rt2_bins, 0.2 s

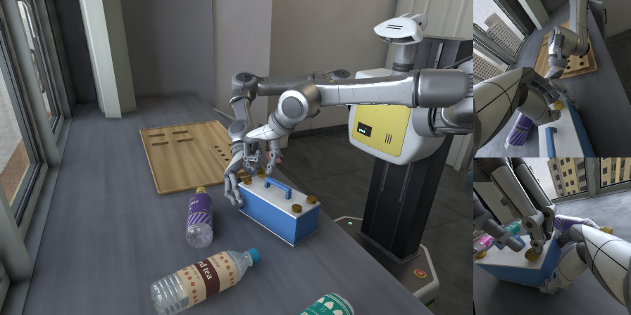R 673 61 40, -17 80 -57, 98 20 0, 86, tips 10 1 134, 26 107 137, 8 99 136, -11 46 60. L 649 61 121, -1 1 -100, -35 94 1, 25, tips 15 -30 134, 26 -71 136, 7 -71 136, -11 -44 70. Base. Camera 1076 702 521, -43 -79 -43, -88 48 0

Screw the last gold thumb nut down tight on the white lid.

0 128 128 128 128 128 128 80 128 128 128 128 128 128 128 128 128 128 128 128 127 128 128 127 128 190 194 128 128 128 128 128 128 128 128 128 128 128 128 128 128 128
